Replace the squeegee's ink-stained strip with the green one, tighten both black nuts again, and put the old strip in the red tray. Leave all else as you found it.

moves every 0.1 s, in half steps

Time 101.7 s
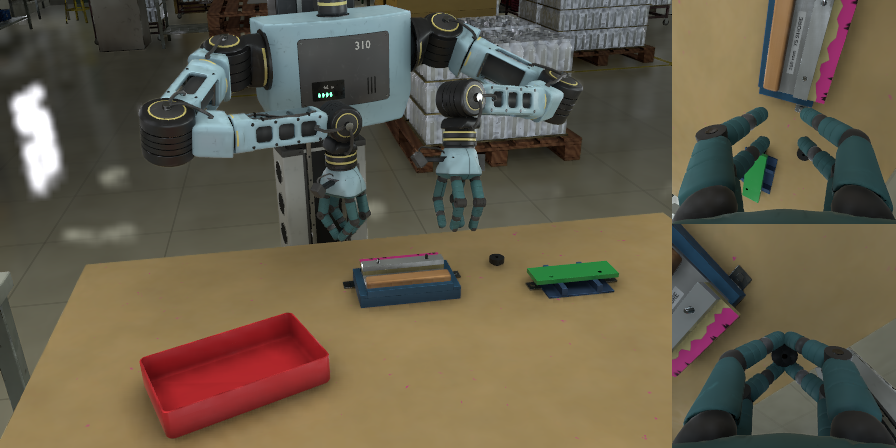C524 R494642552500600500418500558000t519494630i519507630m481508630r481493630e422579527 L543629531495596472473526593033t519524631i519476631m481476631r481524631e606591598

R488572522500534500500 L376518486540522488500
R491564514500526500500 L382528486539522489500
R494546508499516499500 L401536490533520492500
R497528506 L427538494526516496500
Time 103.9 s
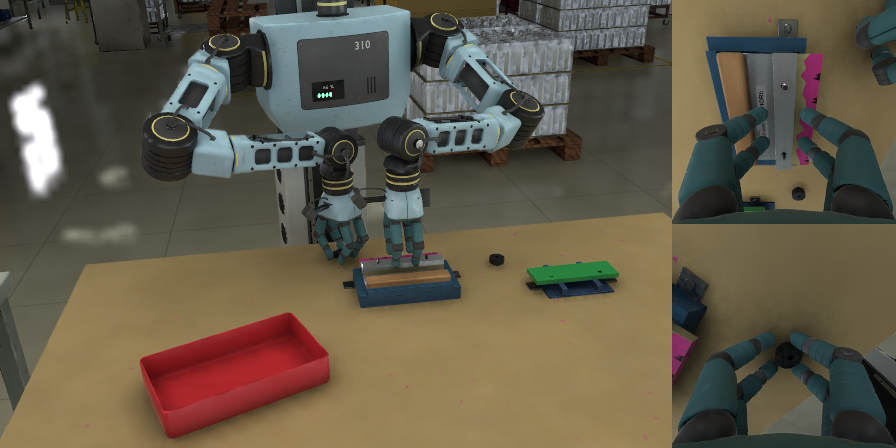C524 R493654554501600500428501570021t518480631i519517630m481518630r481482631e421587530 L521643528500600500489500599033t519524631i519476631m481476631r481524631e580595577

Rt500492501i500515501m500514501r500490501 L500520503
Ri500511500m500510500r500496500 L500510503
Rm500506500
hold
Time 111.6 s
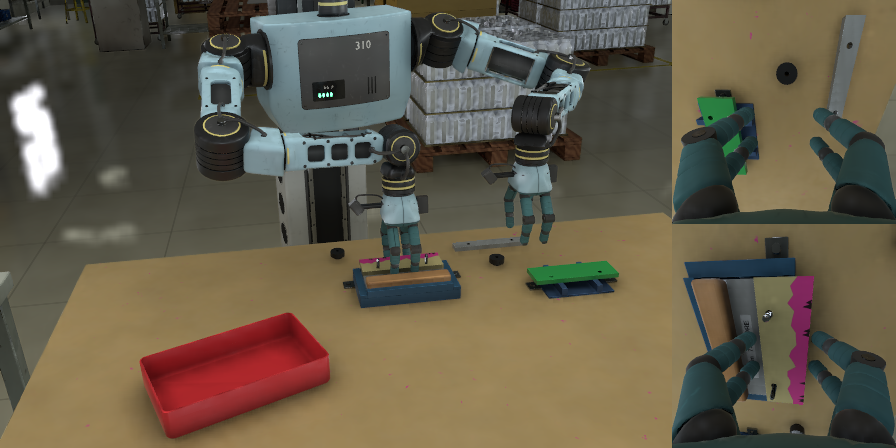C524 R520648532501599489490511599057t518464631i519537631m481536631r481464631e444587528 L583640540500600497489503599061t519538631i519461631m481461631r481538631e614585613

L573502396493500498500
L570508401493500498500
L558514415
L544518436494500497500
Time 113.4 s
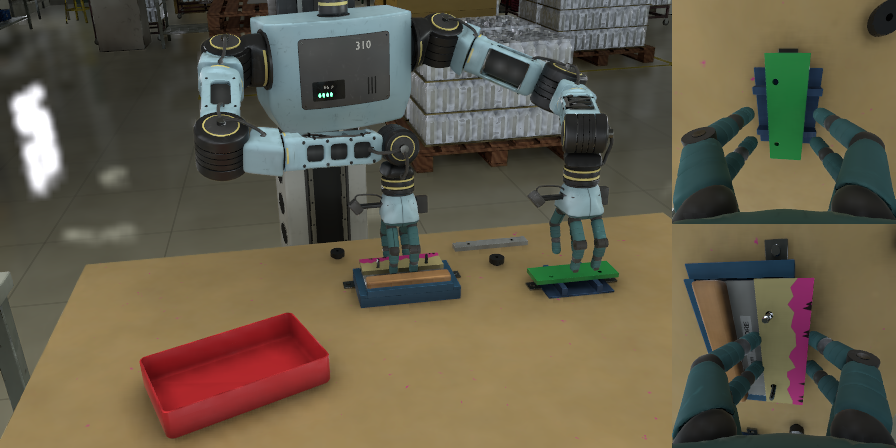C524 R520648532501599489490511599044t518470631i519531631m481530631r481470631e444587528 L597643520501600493490507599061t519538631i519461631m481461631r481539631e608587600

R497474500m500476493
R499464501
R497458503
R496450501
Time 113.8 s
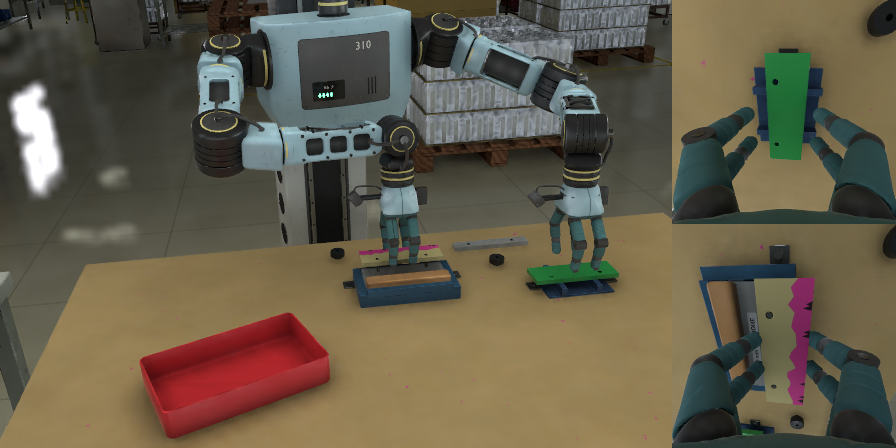C524 R520643532501599489490511599043t518471630i519530631m481530631r481470631e444585527 L597643520501600493490507599061t519538631i519461631m481461631r481539631e608587600

R487444501
R461440495497504500500
R428442492497508500500e434468493
R396456486496512498500
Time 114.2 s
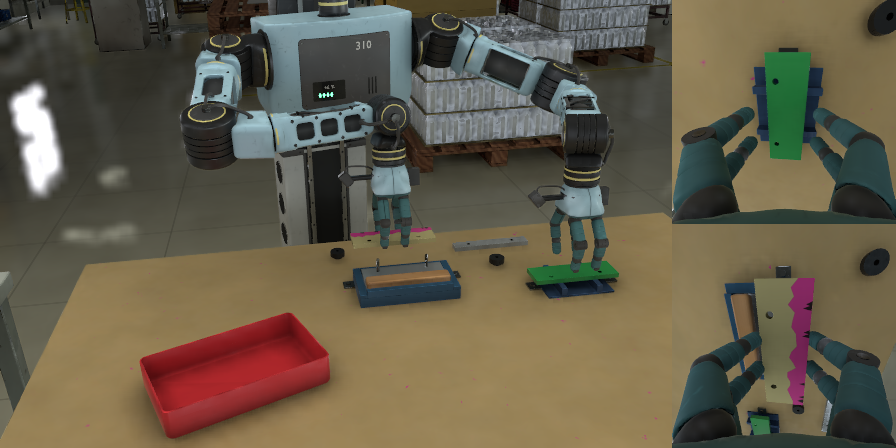C524 R515633531501599488492512599043t518471630i519530631m481530631r481470631e438580526 L598643520501600493490507599061t519538631i519461631m481461631r481539631e608587600

R378474484496514498500
R368486482494514500500
R366492484496514501500
R366492484496514501500
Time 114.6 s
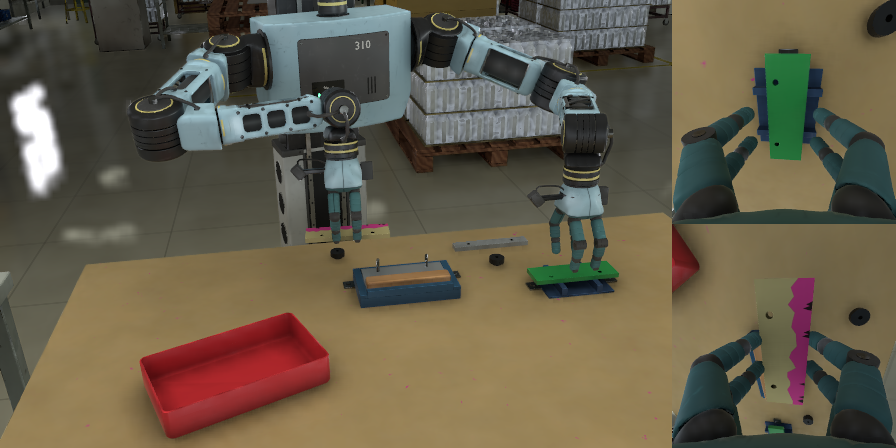C524 R493629528502599485500515599043t518471630i519530631m481530631r481470631e416577529 L597643520501600493490507599061t519538631i519461631m481461631r481539631e608587600

R365492485496514501500
R363492483496514501500
R363492483496514501500
R366490484496514501500
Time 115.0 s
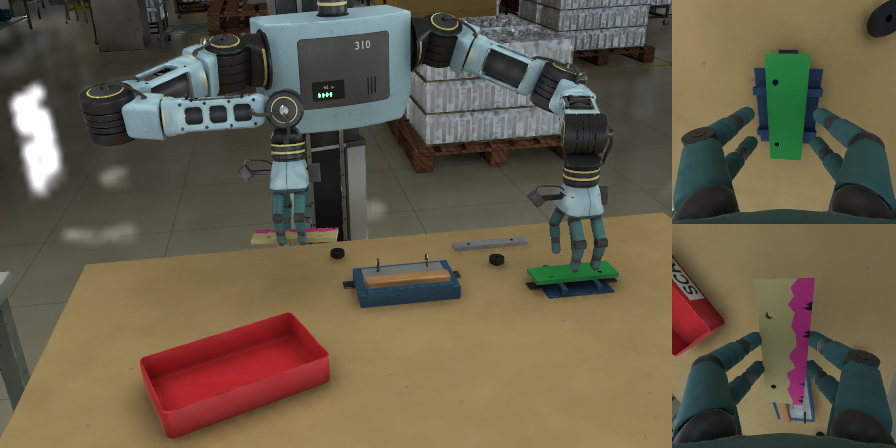C524 R469628525501598482508518598043t518471630i519530631m481530631r481470631e393573542 L597643520501600493490507599061t519538631i519461631m481461631r481539631e608587600

R366490484494514500500 L499500501
R366490484494512500500 L497512503
R366490484494512500500 L497524503
R369490484494514500500 L498532504
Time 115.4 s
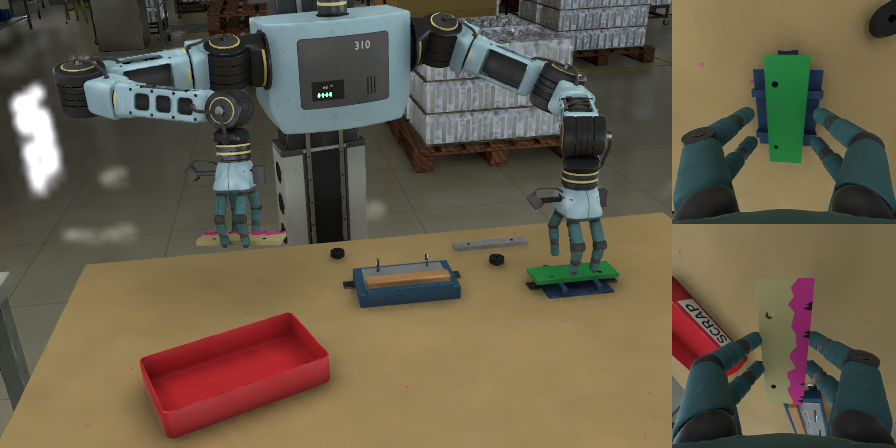C524 R446626521500598479516521597043t518471630i519530631m481530631r481470631e376566564 L597644520501600493490507599061t519538631i519461631m481461631r481539631e608588600

R376490486494514500500e462468618 L498532504
R393492489494512500500e477478599 L500526503
R417494492497508500500 L499520501
R449496495
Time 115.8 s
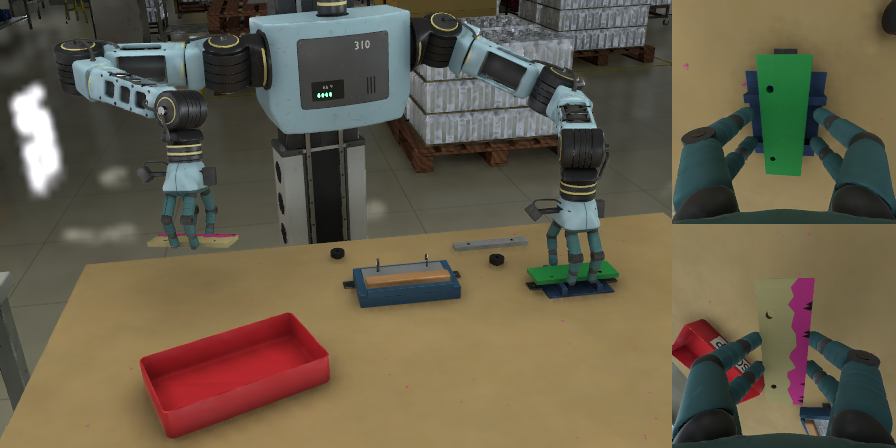C524 R426625519500597476523523594043t518471630i519530631m481530631r481470631e371561583 L597649521501600493490507599061t519538631i519461631m481461631r481539631e607589600

R477498499499502501500 L500504500
L501500501
R500498503
hold
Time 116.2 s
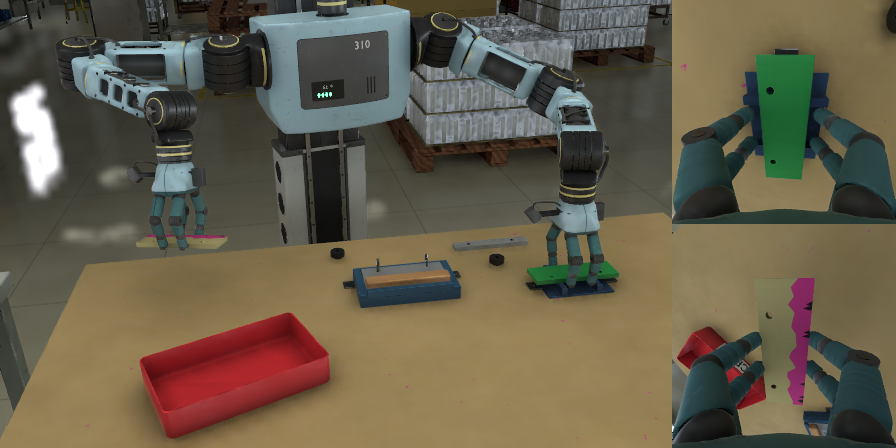C524 R423625518499597476524524594043t518471630i519530631m481530631r481470631e371560586 L597650520501600493490507599061t519538631i519461631m481461631r481539631e607590600

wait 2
R501498501
R503498503 L503500503
hold
R503498503
hold
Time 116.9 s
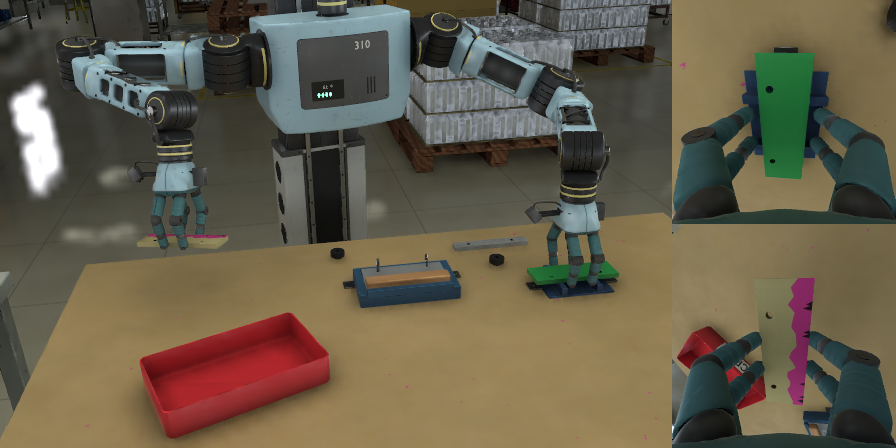C524 R424625518499597476524524594043t518471630i519530631m481530631r481470631e371560585 L597650521501600493490507599061t519538631i519461631m481461631r481539631e607590600

hold
hold
L499498501t500495500i500505500m500505500r500495500
L497496503
Lt500495500i500505500m500505500r500495500
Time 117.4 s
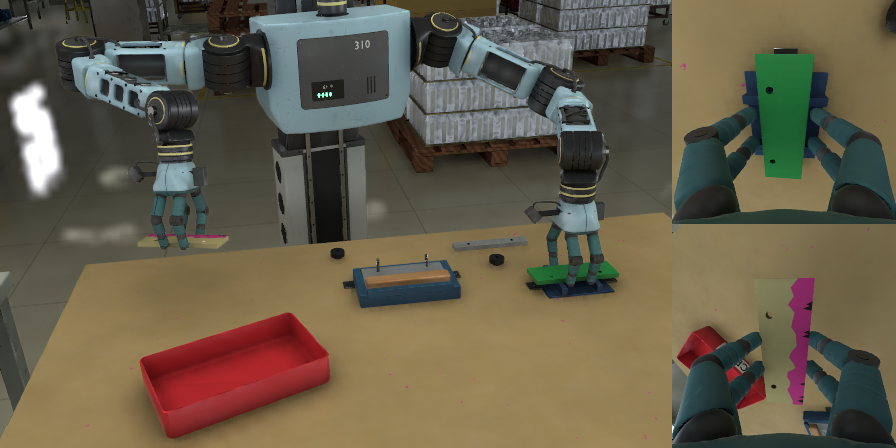C524 R424625518499597476524524594043t518471630i519530631m481530631r481470631e371560585 L597650521501600493490507599053t519534631i519465631m481465631r481535631e607590600

Lt500495500i500505500m500505500r500495500
Lt500495500i500505500m500505500r500495500
Lt500495500i500505500m500505500r500495500
Lt500501500i500501500m500501500r500495500
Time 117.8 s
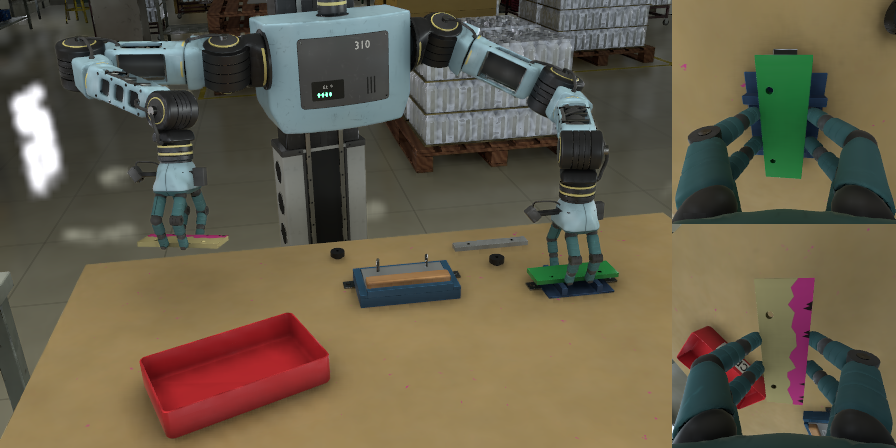C524 R424625518499597476524524594043t518471630i519530631m481530631r481470631e371560585 L597650521501600493490507599046t519530631i519468631m481468631r481531631e607589600

Lt500497500i500506499m500506499r500494499
Lt500490498i500516497m500515497r500486497
L500496500t500484496i500524493m500524493r500478493
L496476501t500484496i500525493m500525493r500476493
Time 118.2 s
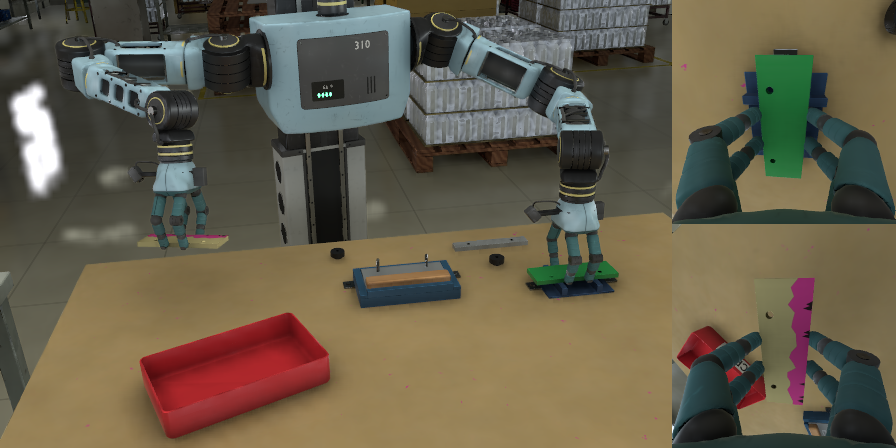C524 R424625518499597476524524594043t518471630i519530631m481530631r481470631e371560585 L596650521501600493490507599043t519529631i519470631m481470631r481529631e607589600

L489454502i500524493m500524493r500477493
L466434507
L441428513e506478495
L413442517
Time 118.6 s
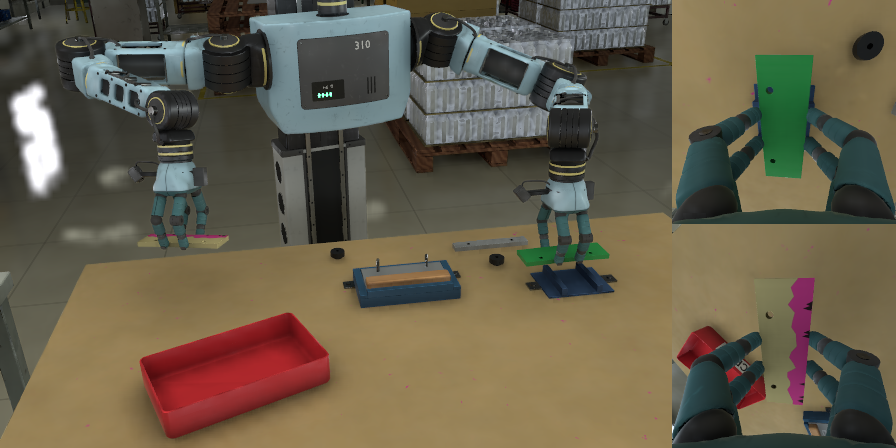C524 R424625518499597476524524594043t518471630i519530631m481530631r481470631e371560585 L590639521501600492490508599043t519529631i519470631m481470631r481529631e608587600

L391466520
L381486521
L376496521
L377498522
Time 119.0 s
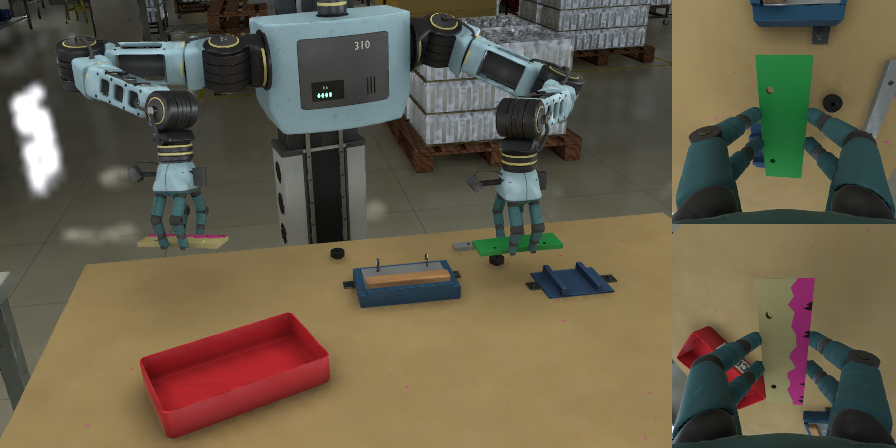C524 R424625518499597476524524594043t518471630i519530631m481530631r481470631e371560585 L569636525502600493489507599043t519529631i519470631m481470631r481529631e606588596

L377500522
L377500522
L377500522e454512452
L377498522
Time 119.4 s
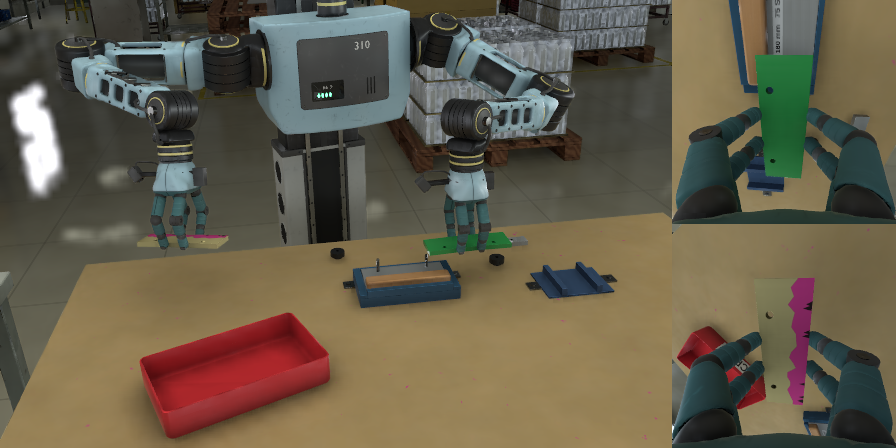C524 R424625518499597476524524594043t518471630i519530631m481530631r481470631e371560585 L547636528502600493489507599043t519529631i519470631m481470631r481529631e599591589

L379500521
L383504520
L391510520499498501500
L411516518
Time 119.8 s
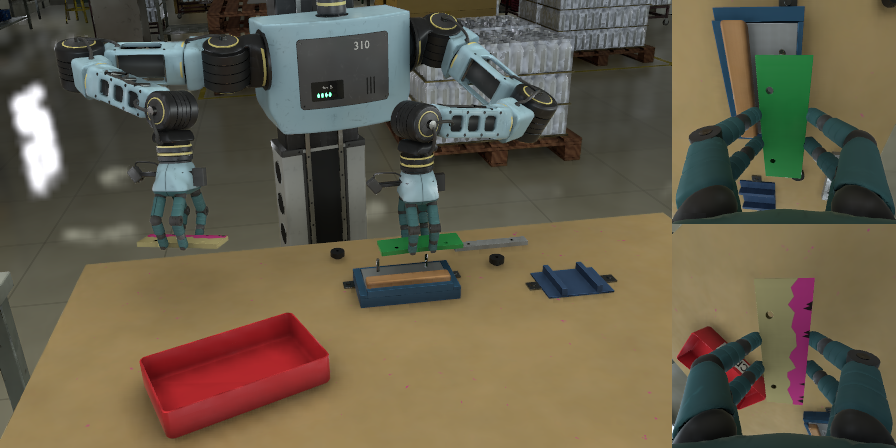C524 R424625518499597476524524594043t518471630i519530631m481530631r481470631e371560585 L526637531502600493489507599043t519529631i519470631m481470631r481529631e588594581

L436518512
L464512508
L486506505
hold
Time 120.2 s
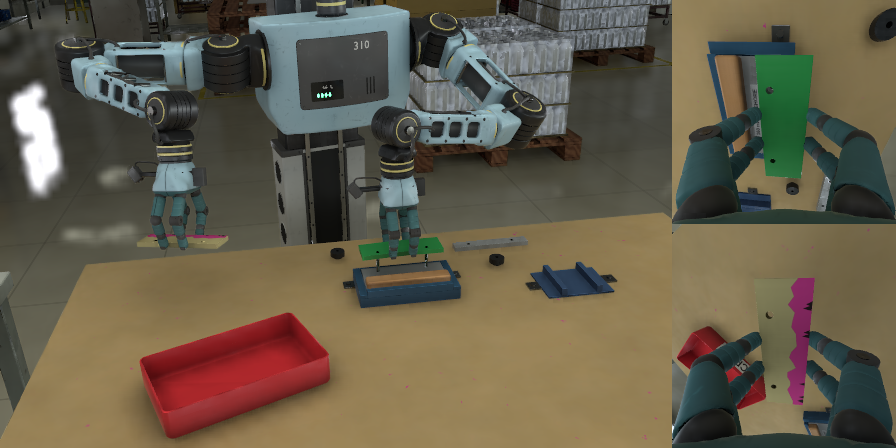C524 R424625518499597476524524594043t518471630i519530631m481530631r481470631e371560585 L520640532501600493488508599043t519529631i519470631m481470631r481529631e582596578

hold
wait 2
L501502501500502500500
L501506501500504500500
L501510501
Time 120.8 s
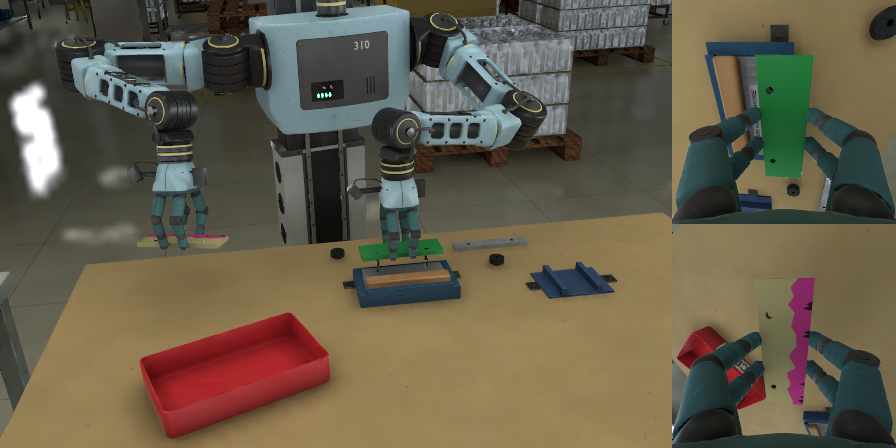C524 R424625518499597476524524594043t518471630i519530631m481530631r481470631e371560585 L520641532501600493490507599043t519529631i519470631m481470631r481529631e582596578

L501512501
L501512501
L501510501
L501510501
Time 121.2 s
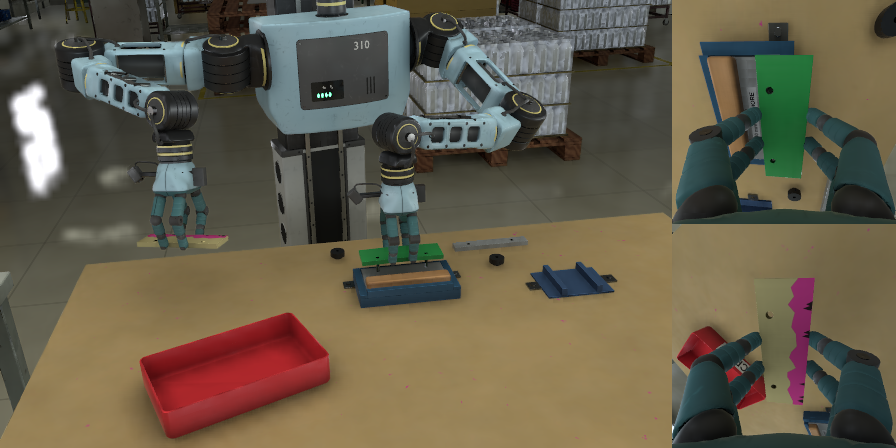C524 R424625518499597476524524594043t518471630i519530631m481530631r481470631e371560585 L520643532501600493490507599043t519529631i519470631m481470631r481529631e582597579

L501510501
L501512501
L500512503
L501512504
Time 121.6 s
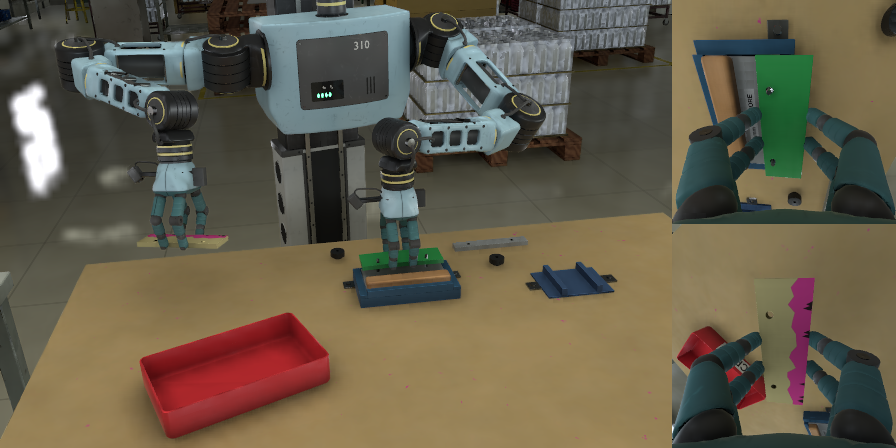C524 R424625518499597476524524594043t518471630i519530631m481530631r481470631e371560585 L520645532501600493490507599043t519529631i519470631m481470631r481529631e582598579

L501510504
L503510503
L501510501
L501508501
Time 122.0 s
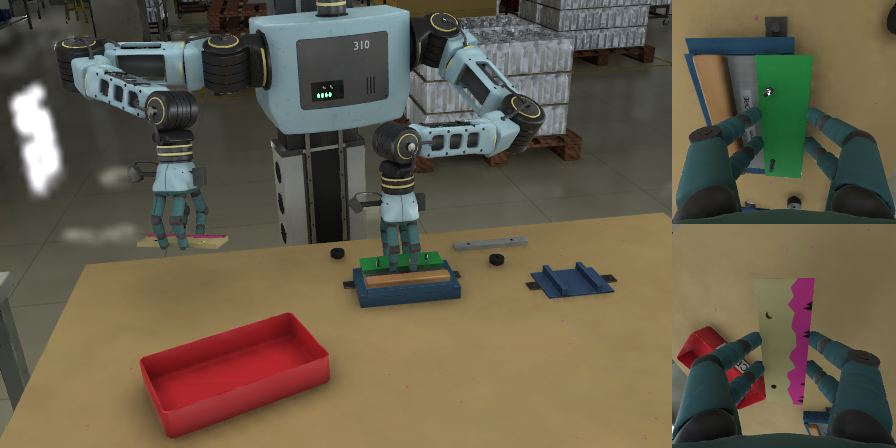C524 R424625518499597476524524594043t518471630i519530631m481530631r481470631e371560585 L520647532501600493490507599043t519529631i519470631m481470631r481529631e582598580

hold
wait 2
Lt500489498i500518496m500518496r500483496
Rt500513498i500476493m500476493 Lt500496499i500506499m500506499r500494499
Lt500501500i500499500m500499500r500501500
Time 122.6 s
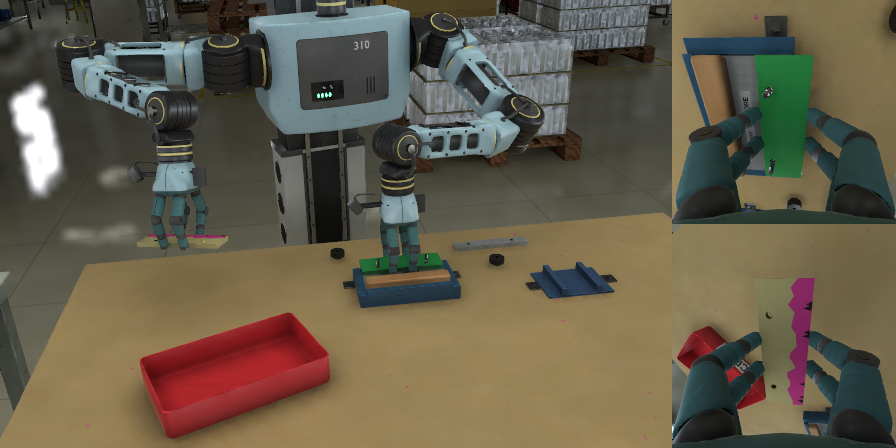C524 R424625518499597476524524594043t518471631i519530631m481530631r481470631e371560585 L520648532501600493490507599044t519530631i519469631m481469631r481530631e582599580

Lt500503500i500497500m500497500r500503500
Lt500503500i500497500m500497500r500503500
hold
L501494501i500499500m500499500
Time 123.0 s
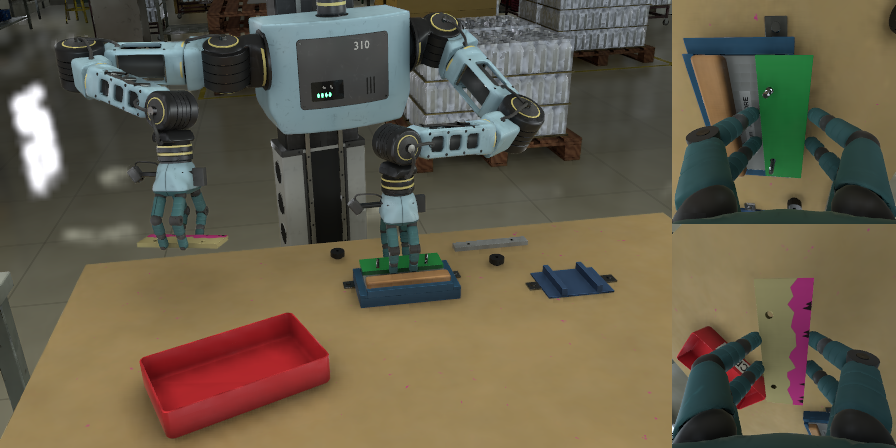C524 R424625518499597476524524594043t518470631i519530631m481530631r481470631e371560585 L520647532501600493490507599050t519533631i519466631m481466631r481533631e582599580

L504472504t500501500r500501500
L511446509r500501500
L537436523503500500500
L566442540
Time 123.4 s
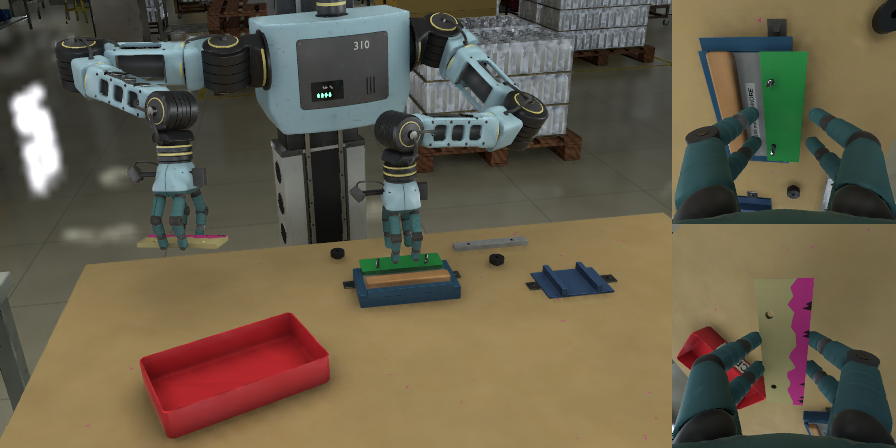C524 R424625518499597476524524594043t518470631i519530631m481530631r481470631e371560585 L522640533501600493490507599051t519533631i519466631m481466631r481533631e584597580

L592464557506500500500e580482552
L607482565e589482571
L613496568506498500500
L613500568506498500500
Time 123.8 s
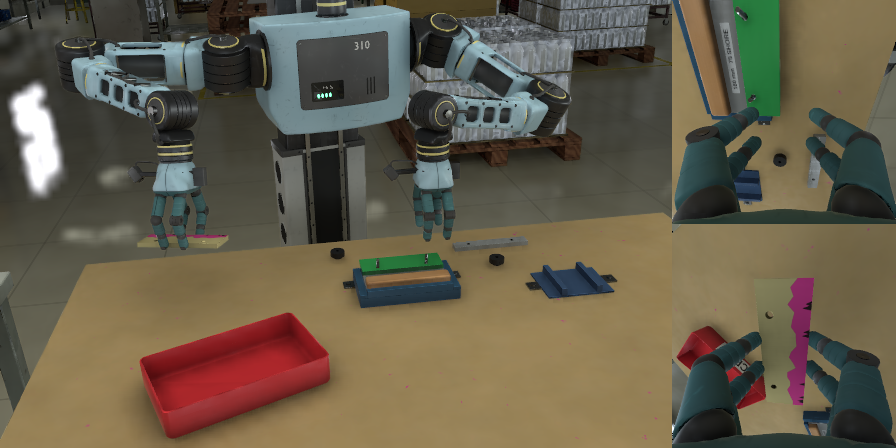C524 R424625518499597476524524594043t518470631i519530631m481530631r481470631e371560585 L539636543500600494490506599051t519534631i519466631m481466631r481534631e599594591

L613502571506498500500
L611504569506500500500
L606522566507500499500
L595540560
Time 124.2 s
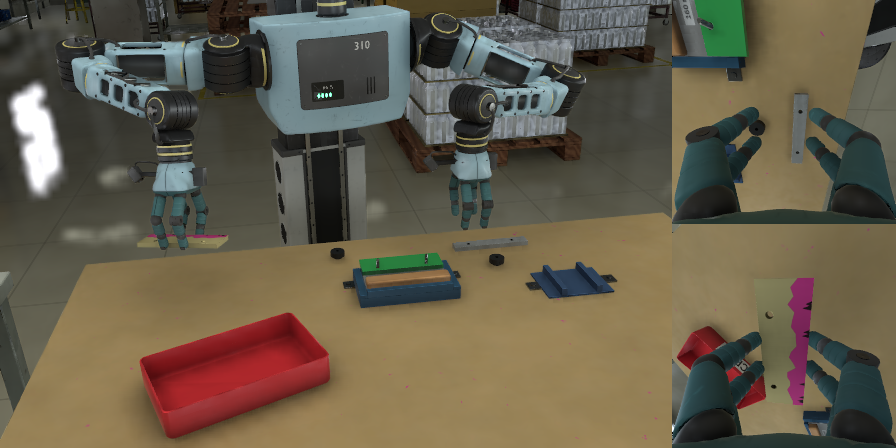C524 R424625518499597476524524594043t518470631i519530631m481530631r481470631e371560585 L558637555500600497490503599051t519534631i519466631m481466631r481534631e612589611

L574554546
L549552531504498499500
L526536517
hold
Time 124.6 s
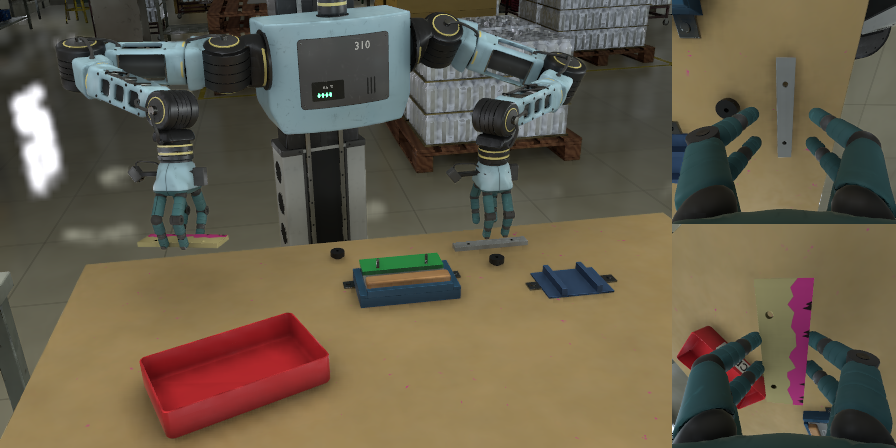C524 R424625518499597476524524594043t518470631i519530631m481530631r481470631e371560585 L568645561500600500489500599051t519534631i519466631m481466631r481534631e615587621

L503504503500500500500
hold
hold
L500512503t500495500i500505500m500505500r500495500
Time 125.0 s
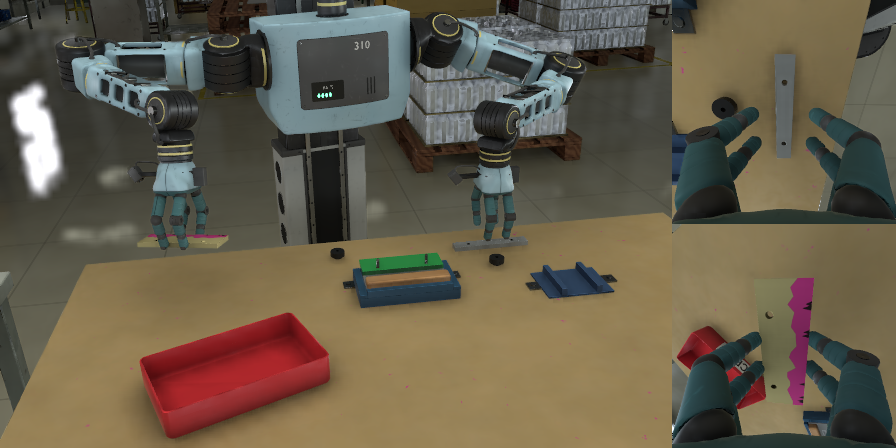C524 R424625518499597476524524594043t518470631i519530631m481530631r481470631e371560585 L569646561500600500489500599051t519533631i519466631m481466631r481534631e615587622

L500526503500502500500
L497536503t500495500i500505500m500505500r500495500
L499534501t500496500i500505500m500505500r500495500
L500528503t500498500i500504499
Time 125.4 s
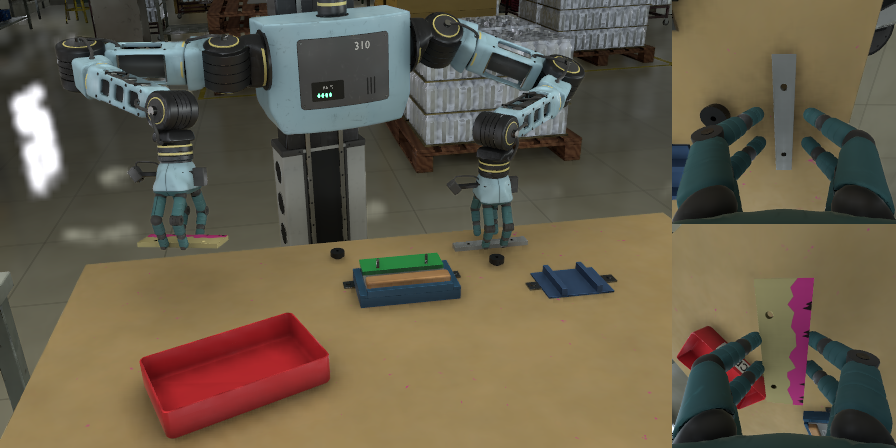C524 R424625518499597476524524594043t518470631i519530631m481530631r481470631e371560585 L568652561500600500490500599039t519527631i519472631m481472631r481528631e615589622

L500520503t500493499i500511498m500511498r500489498
Lt500498500i500505499m500505499r500496499
Lt500492498i500512497m500512497r500488497
Lt500502501i500497501m500497501r500504501
